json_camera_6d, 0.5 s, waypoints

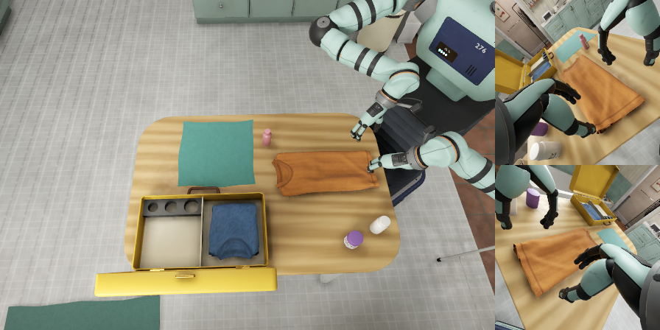R 384 -100 1028, 14 54 83, -90 41 -11, 53, tips 13 7 105, 18 72 105, 3 72 105. L 412 8 972, 8 30 95, 100 -5 -6, 52, tips 13 -7 104, 18 -71 105, 3 -72 105. Base. Camera 981, 1 -46 -89
{"right": {"position": [0.384, -0.100, 1.028], "rotation": [0.404, 0.731, -0.550, -0.904, 0.412, -0.115], "gripper": 0.053, "thumb": [0.013, 0.007, 0.105], "index": [0.018, 0.072, 0.105], "middle": [0.003, 0.072, 0.105]}, "left": {"position": [0.412, 0.008, 0.972], "rotation": [-0.031, -0.952, 0.305, 0.997, -0.053, -0.064], "gripper": 0.052, "thumb": [0.013, -0.007, 0.104], "index": [0.018, -0.071, 0.105], "middle": [0.003, -0.072, 0.105]}, "base": [0.000, 0.000, 0.000]}

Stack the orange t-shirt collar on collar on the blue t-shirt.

{"right": {"position": [0.283, -0.050, 1.066], "rotation": [0.258, 0.789, -0.558, -0.966, 0.208, -0.152], "gripper": 0.053, "thumb": [0.013, 0.006, 0.105], "index": [0.018, 0.071, 0.105], "middle": [0.003, 0.071, 0.105]}, "left": {"position": [0.290, 0.043, 1.015], "rotation": [0.157, -0.933, 0.324, 0.988, 0.153, -0.038], "gripper": 0.052, "thumb": [0.013, -0.007, 0.104], "index": [0.018, -0.071, 0.105], "middle": [0.003, -0.071, 0.105]}, "base": [0.000, 0.000, 0.000]}
